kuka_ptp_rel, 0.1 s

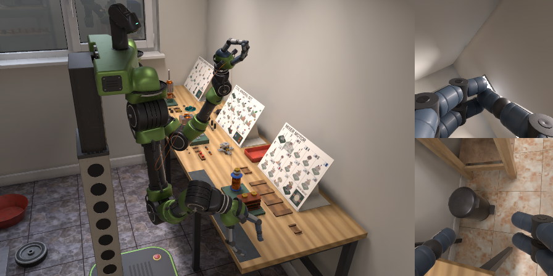R joints 77 9 130 54 -94 111, 309 -648 276, 37 -44 -82, -93 -21 -30, 55, tips 0 -37 146, 12 36 147, -12 36 147. L joints -39 38 116 141 -29 45, 452 -189 789, 30 -68 66, -60 41 69, 0, tips 0 2 143, 12 -6 146, -12 -6 146. Torso joints 610. Base. Camera -110 -1357 1074, 31 83 -47, 94 -34 3

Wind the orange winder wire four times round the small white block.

R: GRIP(55.0)
L: PTP_REL {A1 0.01, A2 0.01, A3 0.02, A4 -0.04, A5 0.02, A6 0.05}
